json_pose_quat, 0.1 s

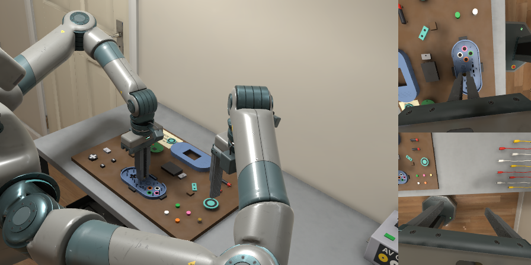R 443 -367 278, 0 0 -100, 0 -100 0, 128. L 492 110 37, 0 0 -100, -98 -18 0, 11. Base. Camera -91 -901 945, 52 66 -54, 81 -58 6
{"right": {"position": [0.443, -0.367, 0.278], "rotation": [0.001, -1.000, 0.000, 0.001], "gripper": 0.128}, "left": {"position": [0.492, 0.110, 0.037], "rotation": [0.000, -0.769, 0.639, -0.001], "gripper": 0.011}, "base": [0.000, 0.000, 0.000]}

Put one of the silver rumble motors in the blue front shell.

{"right": {"rotation": [0.000, -1.000, 0.000, 0.001]}, "left": {"gripper": 0.026}}
